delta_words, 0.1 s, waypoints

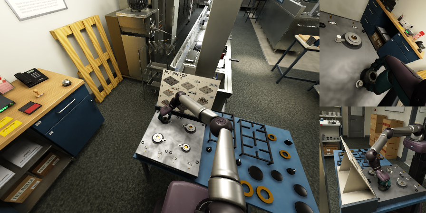R 42 801 571, 0 100 0, -96 0 -28, 38, tips 15 17 124, 24 69 125, 6 70 125, -10 42 56, -22 42 51. Base. Camera 884, 0 75 66, 100 0 0

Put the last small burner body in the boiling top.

R down 8 tipaway 0 close 15t503526494i498488497m500487495r501499500l501499501 B500500500
